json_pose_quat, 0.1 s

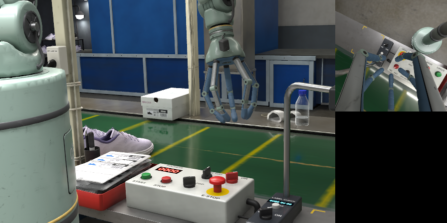R 536 144 1042, 4 -32 -95, -31 90 -31, 49, tips 0 -35 191, 28 -9 191, 17 23 191, -17 23 191, -27 -9 191. Camera 156 -912 1300, 19 96 -21, 98 -21 -5
{"arm": {"position": [0.536, 0.144, 1.042], "rotation": [0.007, 0.155, -0.975, 0.161], "gripper": 0.049, "thumb": [0.000, -0.035, 0.191], "index": [0.028, -0.009, 0.191], "middle": [0.017, 0.023, 0.191], "ring": [-0.017, 0.023, 0.191], "little": [-0.027, -0.009, 0.191]}}

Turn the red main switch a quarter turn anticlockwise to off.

{"arm": {"position": [0.537, 0.156, 1.015], "rotation": [-0.004, 0.080, -0.989, 0.123], "gripper": 0.058, "index": [0.034, -0.011, 0.192], "middle": [0.021, 0.028, 0.192], "ring": [-0.021, 0.028, 0.192], "little": [-0.033, -0.011, 0.192]}}
